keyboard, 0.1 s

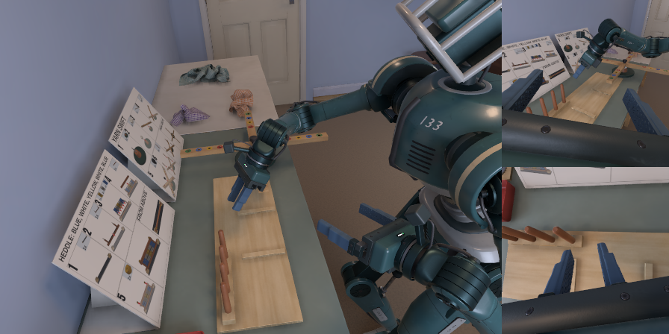R -94 622 743, -53 82 -24, -35 5 94, 33. L 138 478 502, -61 7 79, 78 25 58, 110. Base. Camera 786, -5 57 82, 100 8 0

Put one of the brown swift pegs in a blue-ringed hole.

R> a3 f8 s13 q2 j1
